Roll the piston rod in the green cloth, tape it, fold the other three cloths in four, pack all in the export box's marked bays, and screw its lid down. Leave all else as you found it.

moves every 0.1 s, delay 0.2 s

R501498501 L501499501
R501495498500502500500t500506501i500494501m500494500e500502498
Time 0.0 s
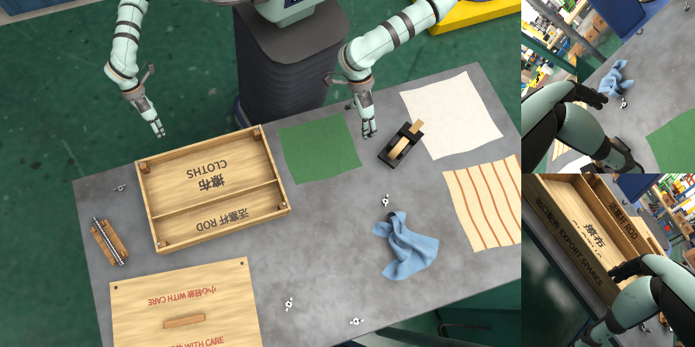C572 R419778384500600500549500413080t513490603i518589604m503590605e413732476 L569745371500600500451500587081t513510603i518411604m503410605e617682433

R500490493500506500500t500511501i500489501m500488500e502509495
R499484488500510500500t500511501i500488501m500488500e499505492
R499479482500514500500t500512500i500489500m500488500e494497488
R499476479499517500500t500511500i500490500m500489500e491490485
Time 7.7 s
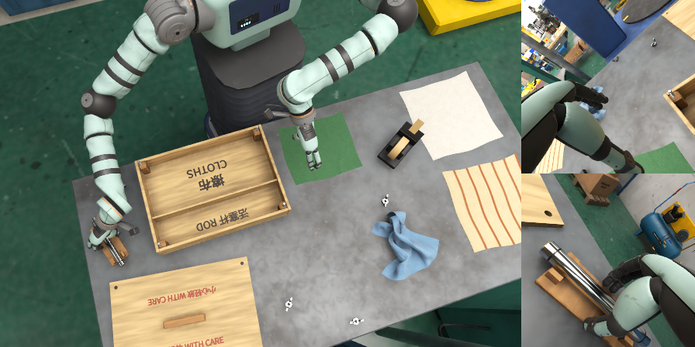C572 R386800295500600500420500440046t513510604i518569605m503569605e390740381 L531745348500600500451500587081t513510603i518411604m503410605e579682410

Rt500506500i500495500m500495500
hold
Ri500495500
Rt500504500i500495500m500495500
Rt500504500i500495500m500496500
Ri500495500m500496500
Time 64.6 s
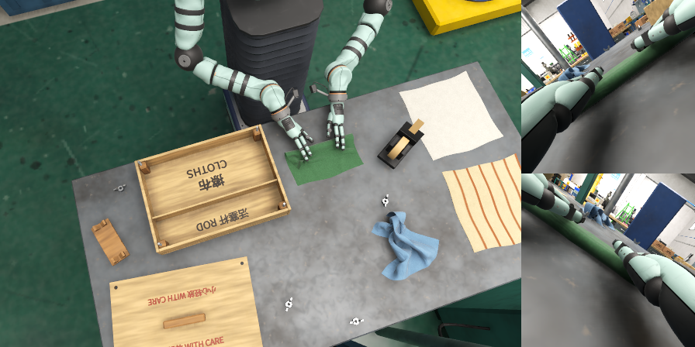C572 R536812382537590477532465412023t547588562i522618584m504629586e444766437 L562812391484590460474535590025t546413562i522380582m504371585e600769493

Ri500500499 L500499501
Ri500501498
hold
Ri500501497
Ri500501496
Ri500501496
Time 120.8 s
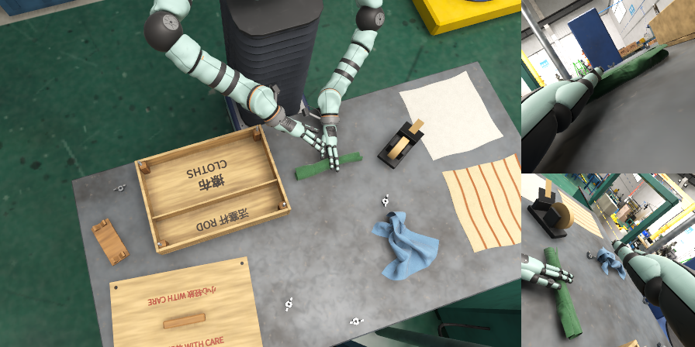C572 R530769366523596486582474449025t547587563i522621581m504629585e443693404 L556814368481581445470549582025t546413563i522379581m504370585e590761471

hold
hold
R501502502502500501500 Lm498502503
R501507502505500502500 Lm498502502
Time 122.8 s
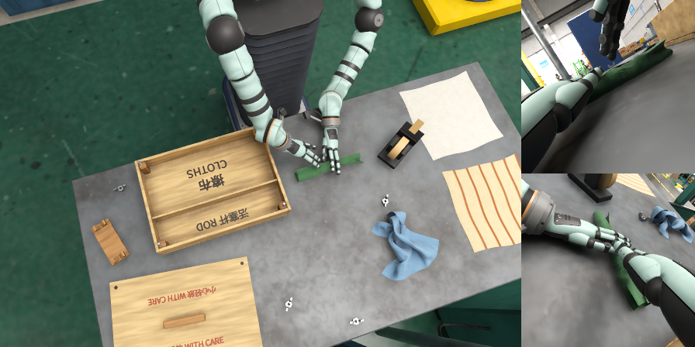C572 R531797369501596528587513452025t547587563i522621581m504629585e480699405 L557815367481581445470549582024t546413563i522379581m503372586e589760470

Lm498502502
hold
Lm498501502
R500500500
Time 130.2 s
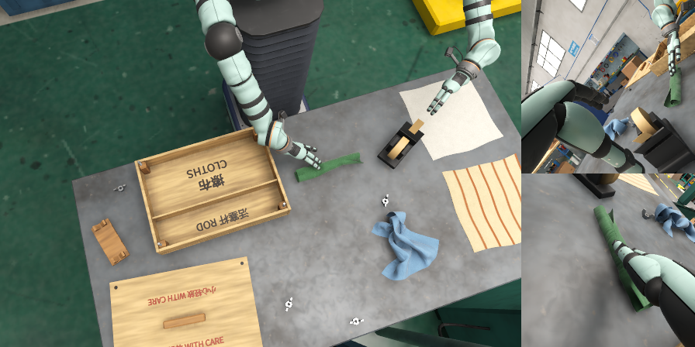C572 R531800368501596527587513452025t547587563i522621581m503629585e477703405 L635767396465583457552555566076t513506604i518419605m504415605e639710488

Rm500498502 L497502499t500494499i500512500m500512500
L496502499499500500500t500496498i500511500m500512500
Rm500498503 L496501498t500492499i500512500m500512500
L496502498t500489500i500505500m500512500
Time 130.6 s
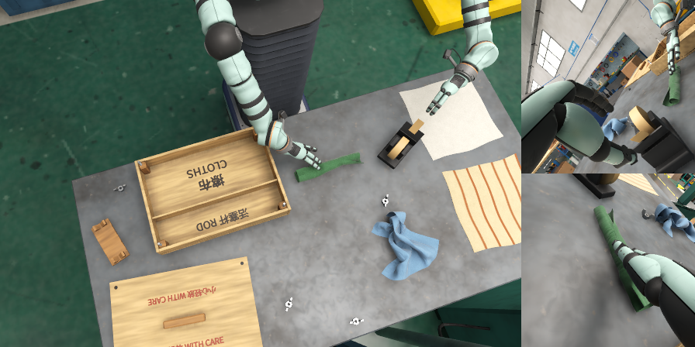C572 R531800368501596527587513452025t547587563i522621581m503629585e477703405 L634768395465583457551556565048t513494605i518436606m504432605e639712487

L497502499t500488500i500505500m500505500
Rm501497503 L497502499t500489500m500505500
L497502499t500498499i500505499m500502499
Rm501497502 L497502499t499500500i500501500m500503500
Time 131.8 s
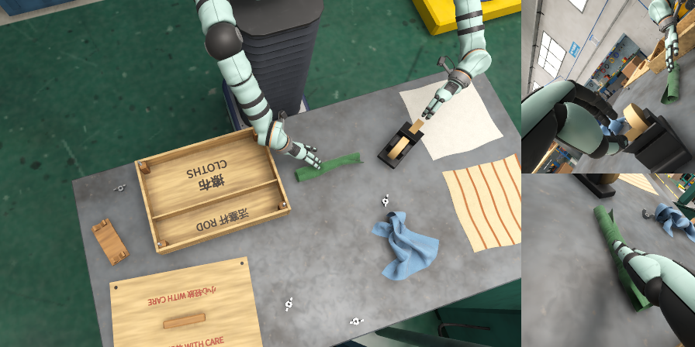C572 R531800368501596527587513452025t547587563i522621581m504628585e477703405 L632773392465583456551556565019t513477604i518446605m503444605e637716484

L496503498
L495506497
L494508496
L495508496
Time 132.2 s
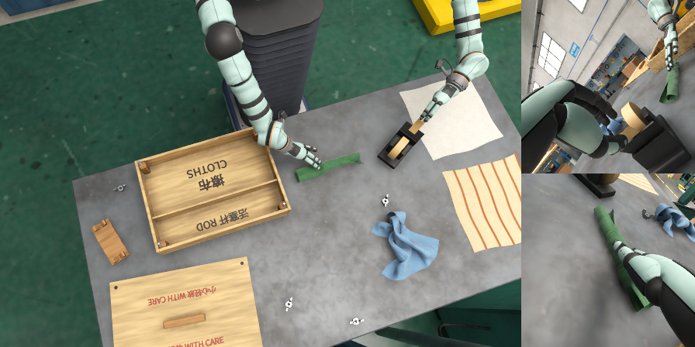C572 R531800368501596527587513452025t547587563i522621581m503629585e477703405 L630776390465583456551556565024t513478604i518442605m504442605e635718482

L495506496
L496504498
L497501500
hold
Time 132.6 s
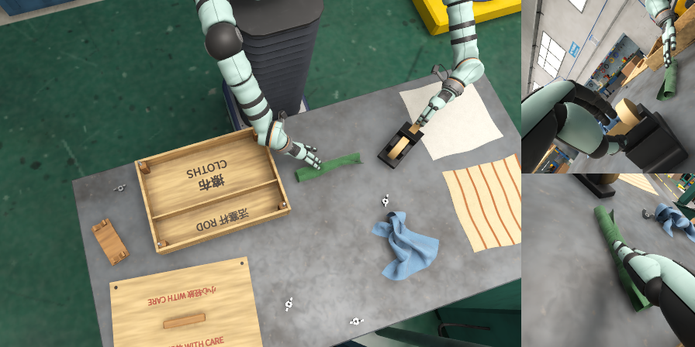C572 R531800368501596527587513452025t547587563i522621581m503629585e477703405 L629780388465583456551556565024t513479604i518442605m504442605e633721479

L498498501
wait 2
Lt500496500i500504500m500505500
hold
Li500504500m500505500
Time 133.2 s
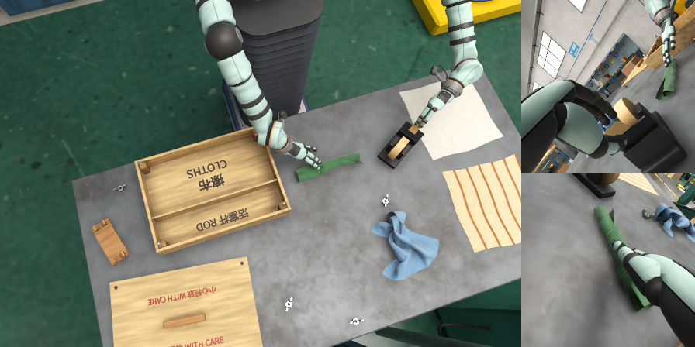C572 R531800368501596527587513452025t547587563i522621581m503629586e477703405 L629780388465583456551556565024t513479604i518442605m504442605e633721479

Rm500498503 Lt500497500i500504500m500505500
Lt500497500i500504500m500505500
Li500504500m500505500
Rm500499501 Lt500497500i500504500m500505500
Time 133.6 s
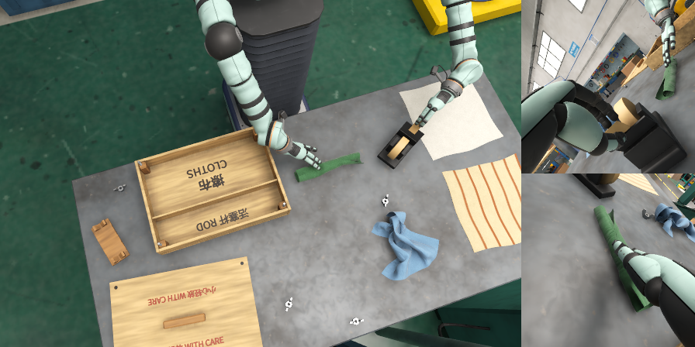C572 R531800368501596527587513452025t547587563i522621581m503629585e477703405 L629780388465583456551556565014t513474604i518447605m504448605e633721479

Lt500497500i500504500m500505500
Rm501499500 Lt500497500i500504500m500505500
Lt500497500i500505500m500505500
Lt500497500i500505500
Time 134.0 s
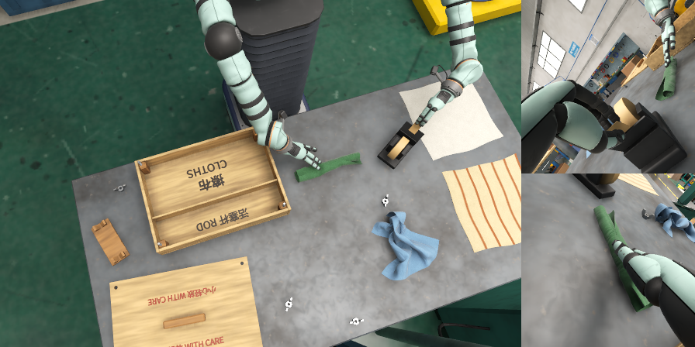C572 R531800368501596527587513452025t547587563i522621581m503629586e477703405 L629780388465583456551556565005t513471604i518452605m504454605e633721479

Rm500499500 Lt500497501i500505500m500505500
Rm500499499 Lt500497500i500505499m500505499
R498500501501500501500m500499499 Lt500496500i500505498
Rm500499499 Lt500494499i500505498m500503499
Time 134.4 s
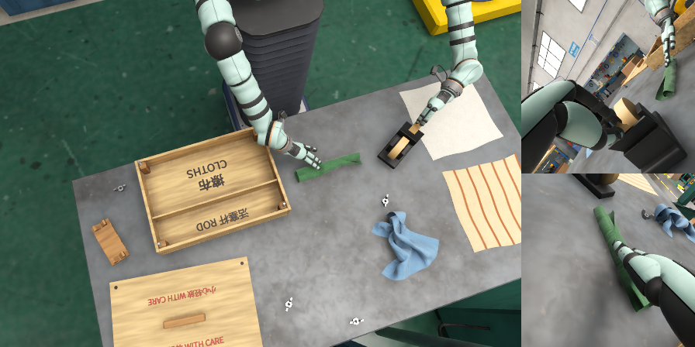C572 R531800368501596527587512452025t547587563i522621581m504629586e477703405 L629780388465583456551556565000t513468605i518457606m504459606e633721479

R499500502m500500498 Lt500497499i499501499m500501499
Rm499501496 Lt500493498i499504499m500503499
Rm499502495 L498498500501500499500t501490496i499506498m500504498
Rm500503493 L497497499502500498500i499507498
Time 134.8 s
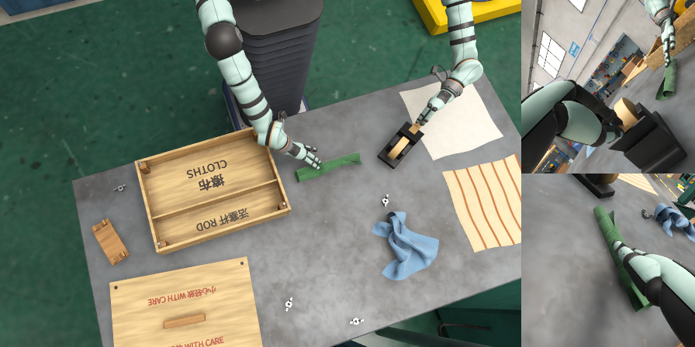C572 R531800368501596527586513451025t547587563i522621581m504629585e477703405 L629780388465583456551556565000t513468605i518457605m504460606e633721479

Rm500501496 L496497497503500497500
Rm500501500 L495497496505500496500
Rm500501501 L493496495506500495500
Rm500498505 L493496495506500495500t501489497
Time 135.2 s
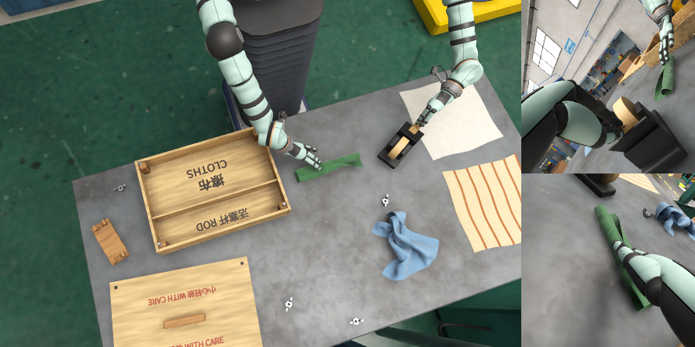C572 R531800368500596528586514452026t547587563i522621581m504631580e478703405 L628779387468586460554551567000t513468605i518459605m503462605e633719478

Rm500498504 L494496495505500496500
Rm500497504 L494497496505500496500
L494497496505500496500
Rm500498502 L494496495505500496500m501504498
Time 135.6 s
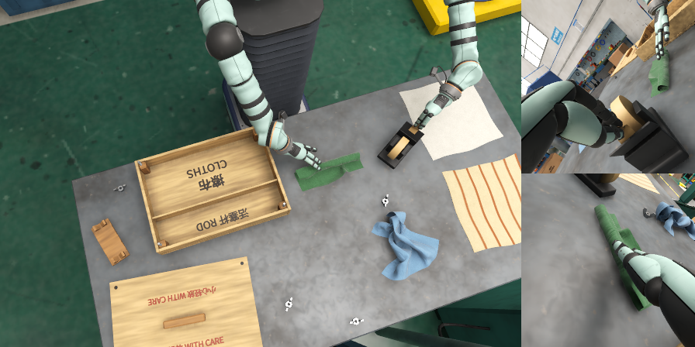C572 R531800368500596528586514452026t547587563i522621581m504630584e478703405 L626779385474591468557541571000t513468605i518458605m503461605e632715475

L493496495505500496500
L493496496504500496500
Rm500498502 L494495496504500496500
L495494496504500496500
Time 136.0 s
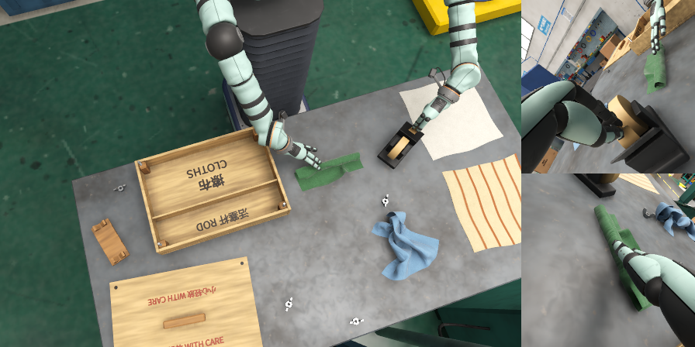C572 R531800368500596528586514452025t547587563i522621581m504630585e478703405 L624778382479594475559533574000t513468605i518458605m504461606e630711471

L496494497503500497500
L496493498
Rm500498502 L496492499501500499500
L497491499501500499500
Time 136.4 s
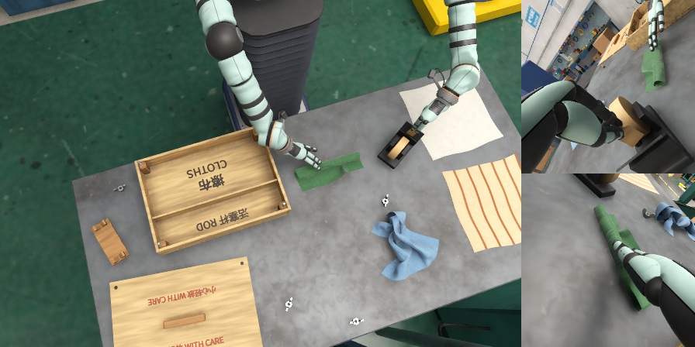C572 R531800368500596527586513452025t547587563i522621581m504629585e478703405 L623777381483596479560527575000t513468605i518458605m504461606e629708469

Rm500498503 L497492499501500499500
L497492499501500499500
L497492500
L498494500
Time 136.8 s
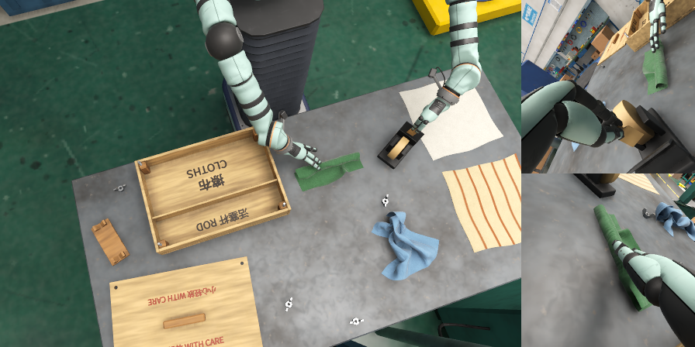C572 R531800368500596527586513452025t547587563i522621581m504629585e478703405 L622774380484597480560525576000t513468605i518458605m504461606e628705468

hold
L498498501
hold
hold
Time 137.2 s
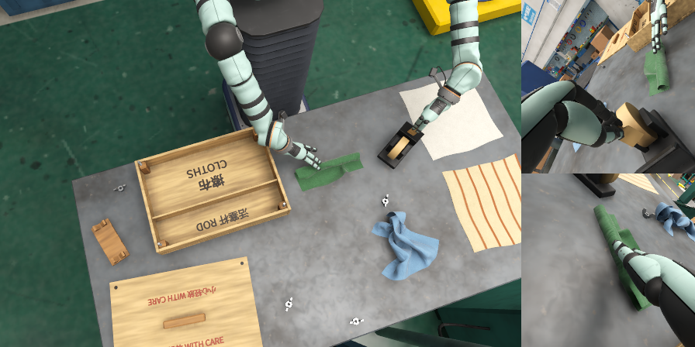C572 R531800368501596527586513452025t547587563i522621581m503629585e478703405 L622773379484597481560525576000t513468605i518458605m504461606e628705468

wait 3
R498493501m501497503 L499492502
R498487501 L499486503
R498480502m500499501 L499479506
R497475504m500502498 L498476509500499500500
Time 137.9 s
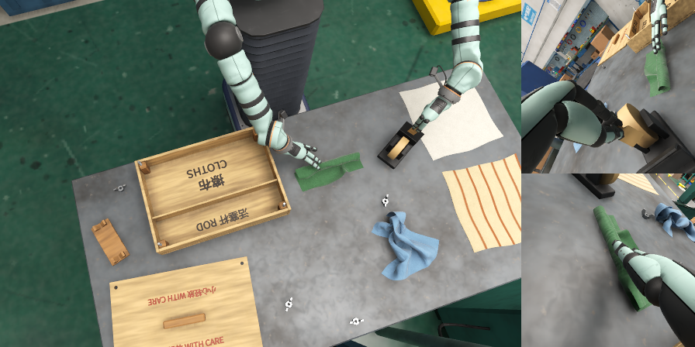C572 R531798368500596528586513452024t547587563i522621581m504627588e477700405 L622770380485597480560525576000t513468605i518458605m504461606e629703469

R494476508499501499500 L493478514499498501500
R491481513498502499500 L488483518498496501500
R490484516497502499500 L484487521497494502500
R489486516497502498500 L483490522497494502500
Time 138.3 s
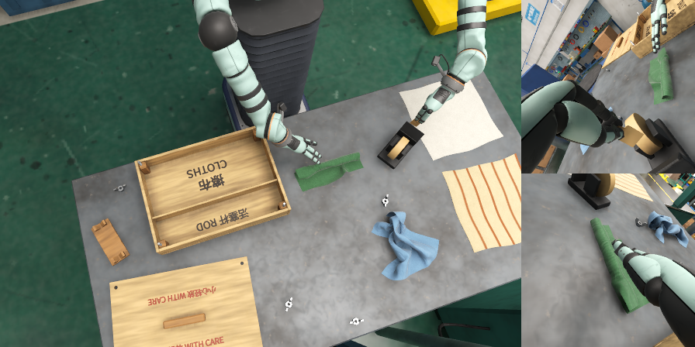C572 R529789371502597526586512450025t547587563i522621581m504628586e473690405 L620762385485596478557527578000t513468605i518458605m504461606e634694476

R489488516498503498500 L483491522497495502500
R489488516498503499500 L483492522497495502500
R489488516498502499500 L483492521497494502500
R489489517498502498500 L483492522497494502500
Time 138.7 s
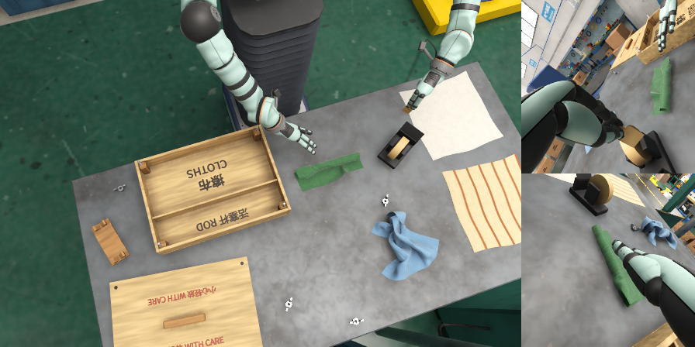C572 R525784378505598521584508446025t547587563i522621581m504629586e463683404 L613758394484595472549532581000t513468605i518458605m504461606e639689488

R489489517498502498500 L483492522497495502500
R488489517497502499500 L483492522497495502500
R489488516497503499500 L484492522497494503500
R490489516498503498500 L484492521497494503500
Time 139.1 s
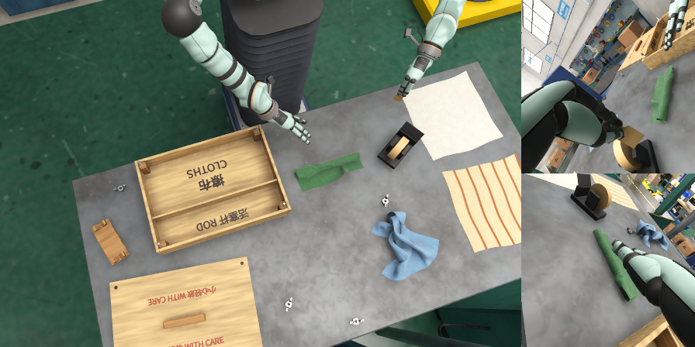C572 R520779386508598516582503442025t547587563i522621581m504629586e453679405 L604755404485592465540538584000t513468605i518458605m504461606e641687498

R492491512e488496503 L488494516498496502500
R494494507e496496502 L492496509498498501500
R497497504500500500500e499497501 L496498504
L498498501500500500500
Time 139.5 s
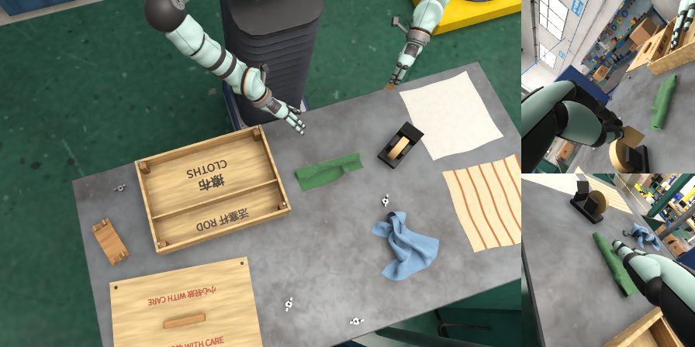C572 R517776390510598514581501441025t547587563i522621581m504629586e446677406 L600753410485591461534542584000t513468605i518458605m504462606e643688504

hold
hold
hold
hold
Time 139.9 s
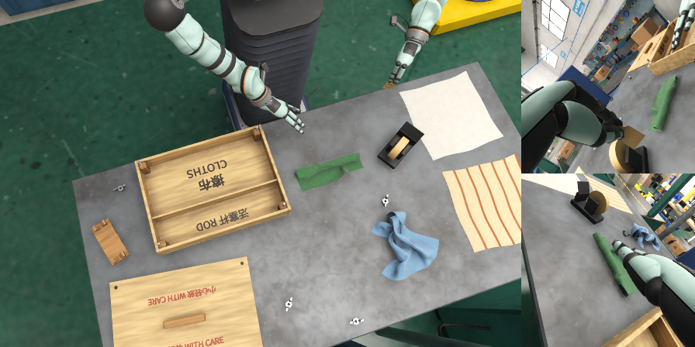C572 R517776390510598514580501441025t547587563i522621581m504629586e446677407 L600753410485591461534542584000t513468605i518458605m504462606e643688504

R499499501
R498499501
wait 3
B503502500
B511509500
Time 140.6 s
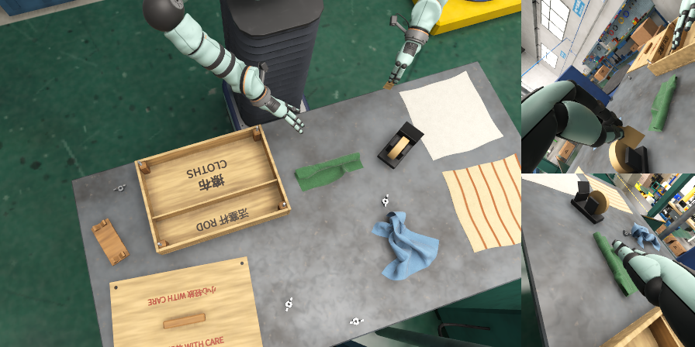C572 R516776390510598515580501441025t547587563i522621581m504629586e446677407 L600753410485591461534542584000t513468605i518458605m504462606e643688504

B522518500
L505502498 B533526500
B541532500
B545535500
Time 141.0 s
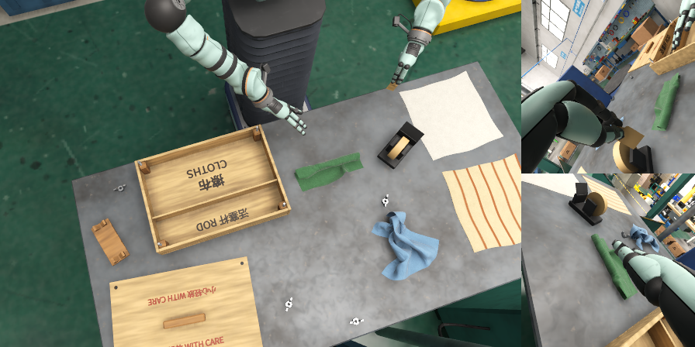C572 R522775387511598514580500441025t547587563i522621581m504629586e456677400 L605752406485591461534542584000t513468605i518458605m504462606e652688498

B545535500
B541532500
R495497504 B533526500
B523518500
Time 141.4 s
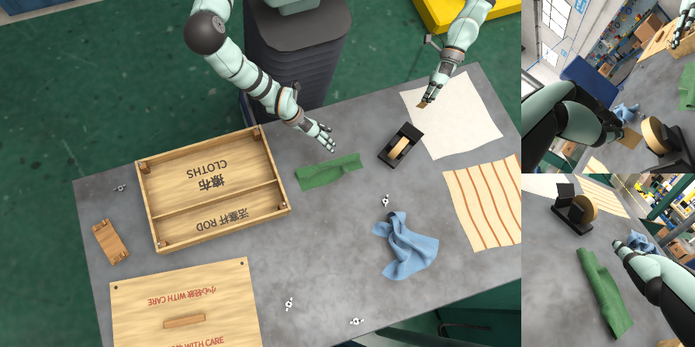C572 R545776371509598515580501441025t547587563i522621581m504629586e476677387 L629754391484591462534542585000t513468605i518458605m504462606e673688485

B511509500
hold
hold
hold
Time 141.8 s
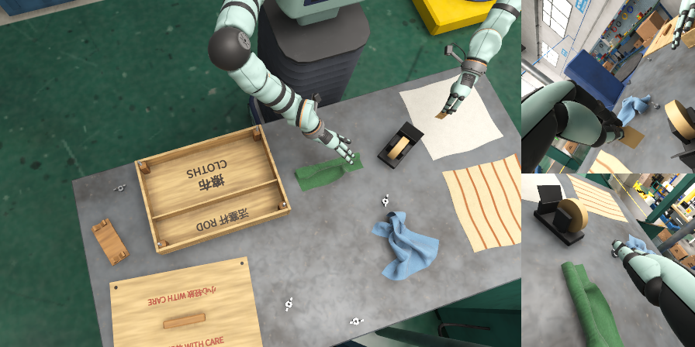C572 R553776366510598515580501441025t547587563i522621581m504629586e481677383 L637753386484591461534542584000t513468605i518458605m504462606e679688481

hold
hold
hold
hold
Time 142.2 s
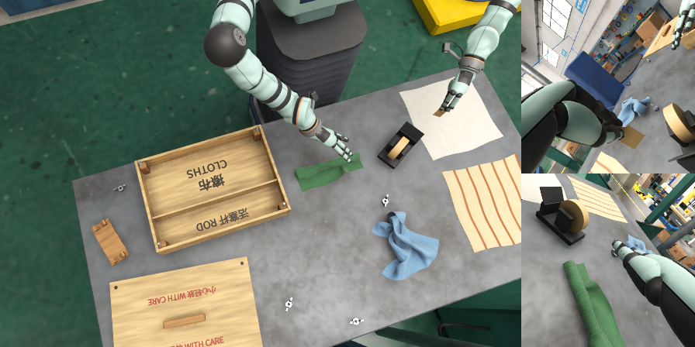C572 R552776366510598514580500441025t547587563i522621581m504629586e482677383 L636753386485591461534542584000t513468605i518458605m504462606e679688480

hold
hold
hold
hold
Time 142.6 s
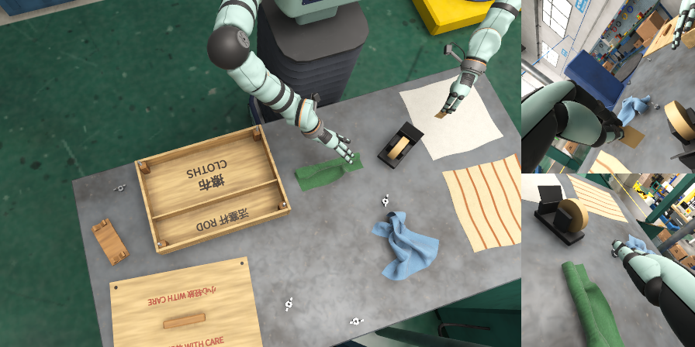C572 R553776366510598514580501441025t547587563i522621581m504629586e482677383 L637753386484591461534542584000t513468605i518458605m504462606e679688481

R500503501499502499500
R501507503498505497500
R501510505497507495500
R500513506496509494500
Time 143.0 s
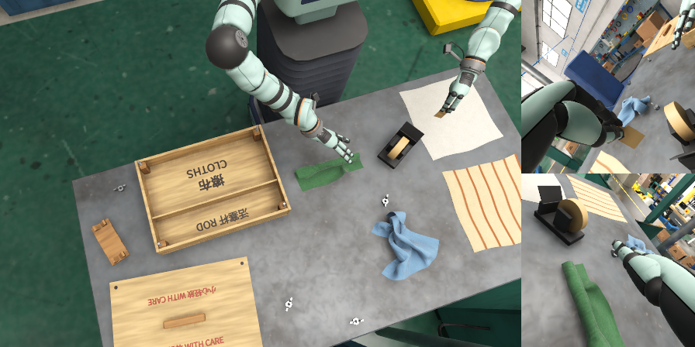C572 R553777366511598513579499439025t547587563i522621581m504629586e480681382 L637753386484591461534542584000t513468605i518458605m504462606e679688480

R500515507495510493500
R501515507495510493500
R501515507495510493500
R501515506495510493500
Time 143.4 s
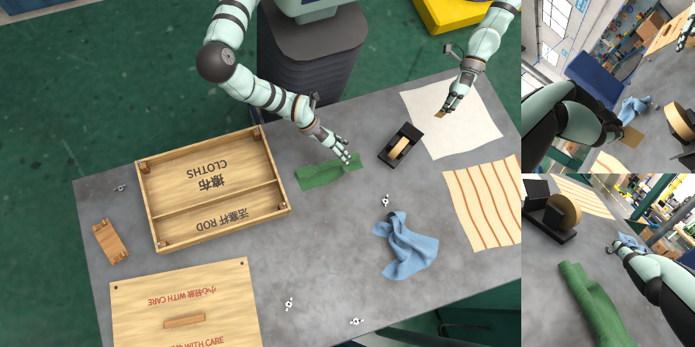C572 R554784368521598505569489429025t547587563i522621581m504629586e472697381 L636753386485591461534542584000t513468605i518458605m504462606e679688480

R501515507496510493500e497534503
R501516507496511493500e499534504
R502516507495510494500
R502515507495510494500
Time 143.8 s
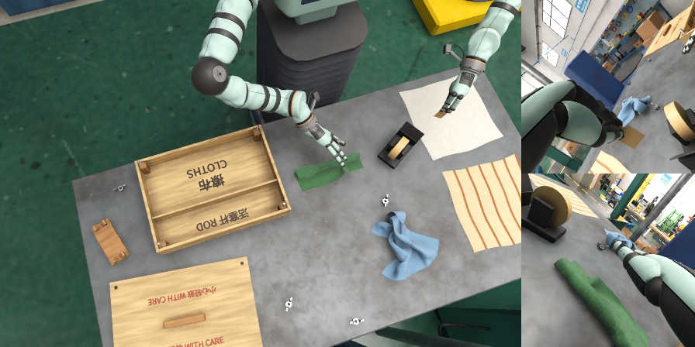C572 R555791371531595495556478420025t547587563i522621581m504629586e470712383 L636753386485591461534542584000t513468605i518458605m504462606e679688480

R502516507495510493500
R501517507495510493500
R502518507494509494500
R503518507493509494500
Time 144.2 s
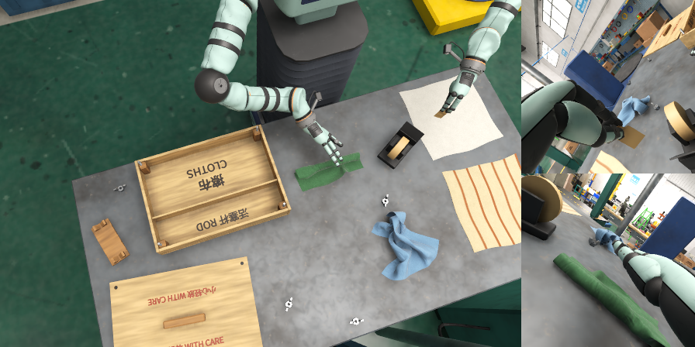C572 R556798373538591483540467414025t547587563i522621581m504629586e469728387 L636753386485591461534542584000t513468605i518458605m504462606e679688480

R503519506492508495500e503541521
R503520505492507496500e501540525
R501520505494505497500e502533523
R500519505497503498500e503523517
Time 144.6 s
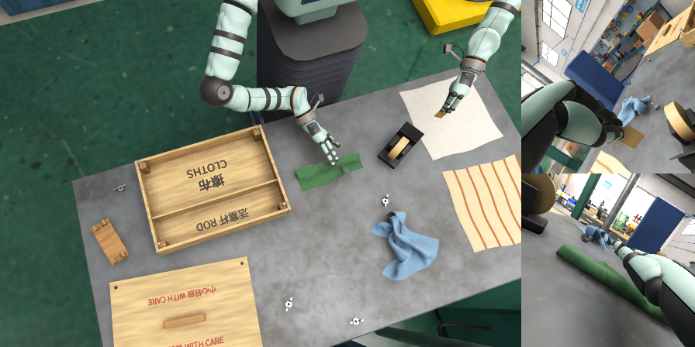C572 R558807375542585469526456414025t547587563i522621581m504629586e470746396 L636753386484591461534542584000t513468605i518458605m504462606e679688480

R500514504e502514511
R499508502499500499500e500508507
R500503499m499498502e499505504
R500501497e499503503
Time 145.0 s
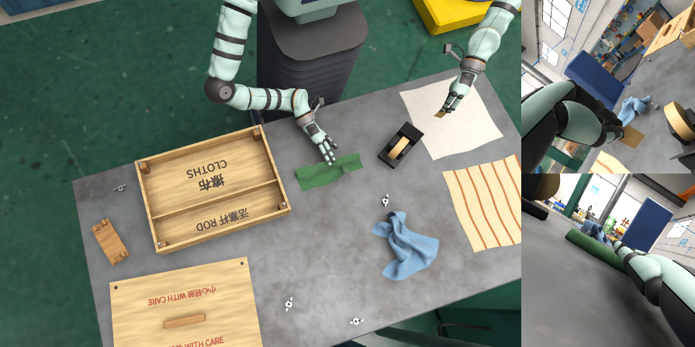C572 R558814376543582463521451416026t547587563i522621581m505631583e471753402 L636753386485591461534542584000t513468605i518458605m504462606e679688480

R501501494i500499501m498496504
R502500492m498496505
R502500491m498496505
R502501490m498496505
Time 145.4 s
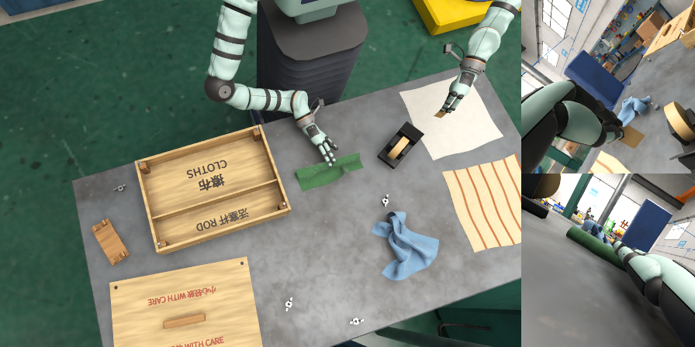C572 R559815374544582462521450416026t547587563i522621580m505631583e471754402 L636753386485591461534542584000t513468605i518458605m504462606e679688480

R502501490m498495506
R502501491
R502501491m497494507
R502501490
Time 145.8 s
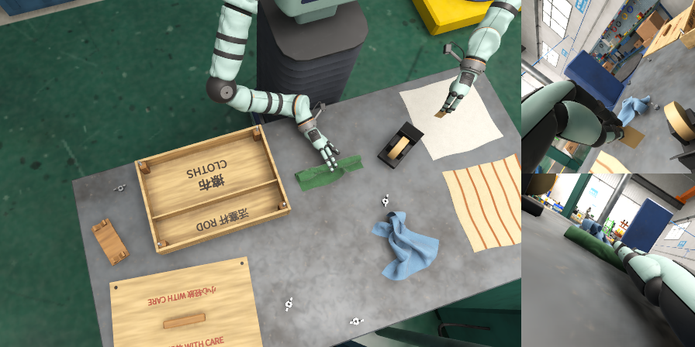C572 R560815370543582462521450416026t547587563i522621581m504631583e473753401 L636753386485591461534542584000t513468605i518458605m504462606e679688480

R503501490
R503501491
R502501491m498495506
R502501491e506495494
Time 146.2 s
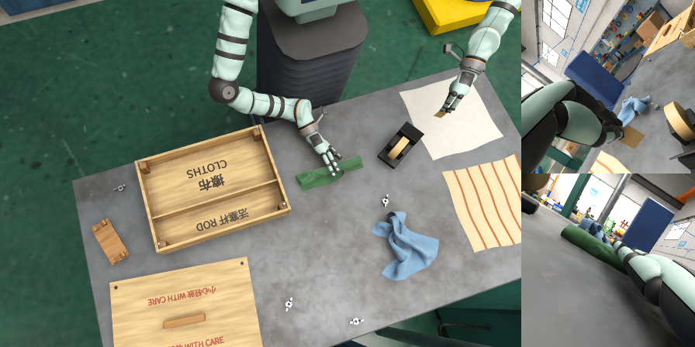C572 R562815366543582462521450416025t547587563i522620581m503629585e474752400 L636753386485591461534542584000t513468605i518458605m504462606e679688480

R502501491
R503502491
R502502491m499495505
R502502491
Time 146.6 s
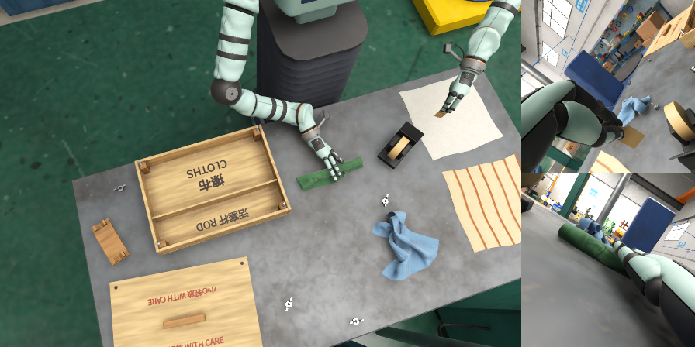C572 R563815362543582462521450416025t547587563i522620581m503629586e477751398 L636753386485591461534542584000t513468605i518458605m504462606e679688480

R502502491m499495505
R502502490m499497503
R502502490
R502502490m499498502
